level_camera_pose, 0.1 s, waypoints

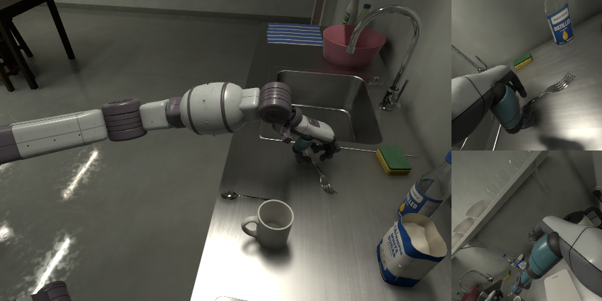R -1 268 40, 50 24 83, 86 -3 -51, 119, tips 21 -14 152, 30 130 154, 6 130 155. L 271 626 624, 13 99 1, -98 13 -14, 11, tips 24 -36 133, 26 -81 135, 8 -54 93. Camera 637, 0 68 73, 100 0 0
R500567260550524583586497449119t500500500i500500500m500500500 L568656406513599501402513486011t500500500i500500500m500500500

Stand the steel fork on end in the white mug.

L568657406513599501402513486011
